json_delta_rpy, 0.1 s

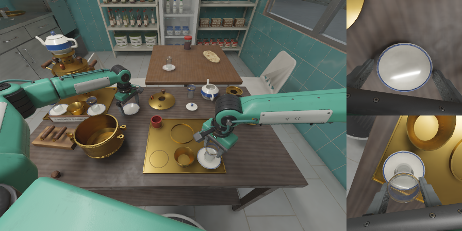R 442 -51 802, 1 0 -100, 58 81 0, 53. L 629 411 741, 0 1 -100, -97 25 0, 110. Base. Head 15 46. Camera 133 23 1279, 67 18 -72, 26 -96 0

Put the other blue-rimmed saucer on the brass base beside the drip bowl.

{"right": {"grip": 0.41}}
